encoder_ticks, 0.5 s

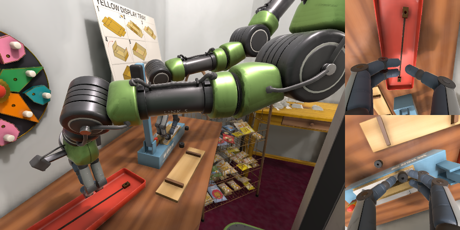R joints -37 32 46 -21 -108 -37, 510 65 86, 2 6 -100, 30 95 6, 26, tips 0 -22 145, 12 21 146, -12 21 146. L joints 25 15 70 36 -57 122, 589 389 78, 7 -2 -100, 93 -35 7, 9, tips 0 14 129, 12 -13 131, -12 -13 131. Torso joints 826. Base. Camera 296 620 382, 31 -88 -35, -94 -34 2
1622,2413,2574,1805,817,1632,26,0,-22,145,12,21,146,-12,21,146,2331,2215,2848,2462,1402,3431,9,0,14,129,12,-13,131,-12,-13,131,826,0,0,2048

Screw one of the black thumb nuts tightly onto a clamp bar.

1614,2400,2595,1764,835,1556,25,0,-20,145,12,19,146,-12,19,147,2331,2215,2848,2462,1403,3431,9,0,14,129,12,-12,130,-12,-12,130,826,0,0,2048
